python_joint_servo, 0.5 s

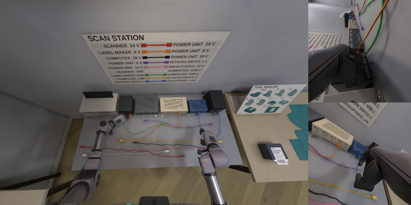R joints -38 13 125 -7 -46 26, 291 -334 167, 9 -2 -100, 98 -19 10, 13, tips 16 27 108, 23 66 110, 5 44 74, -11 40 66, -27 38 59. L joints 1 16 71 87 -43 -143, 493 270 37, 76 1 -65, -14 98 -14, 5, tips 15 -32 108, 22 -58 109, 5 -45 62, -12 -43 56, -28 -40 51. Torso joints 604. Base. Head 0 66. Camera 219 0 934, 41 0 -91, 0 -100 0
right.servo_j([-0.668, 0.224, 2.177, -0.128, -0.805, 0.456])
right.gripper.move(0.013)
right.move_thumb(0.016, 0.027, 0.108)
right.move_index(0.023, 0.066, 0.110)
right.move_middle(0.005, 0.044, 0.074)
right.move_ring(-0.011, 0.040, 0.066)
right.move_little(-0.027, 0.038, 0.059)
left.servo_j([0.018, 0.278, 1.241, 1.517, -0.749, -2.501])
left.gripper.move(0.005)
left.move_thumb(0.015, -0.032, 0.108)
left.move_index(0.022, -0.058, 0.109)
left.move_middle(0.005, -0.045, 0.062)
left.move_ring(-0.012, -0.043, 0.056)
left.move_little(-0.028, -0.040, 0.051)
torso.move(0.604)
base.move(0.000, 0.000, 0.000)
head.move(-0.002, 1.152)

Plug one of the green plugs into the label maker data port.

right.servo_j([-0.662, 0.224, 2.176, -0.127, -0.808, 0.454])
left.servo_j([0.040, 0.276, 1.221, 1.518, -0.753, -2.506])
left.gripper.move(0.000)
left.move_thumb(0.021, -0.057, 0.093)
left.move_index(0.020, -0.036, 0.093)
left.move_middle(0.005, -0.046, 0.062)
left.move_ring(-0.012, -0.043, 0.055)
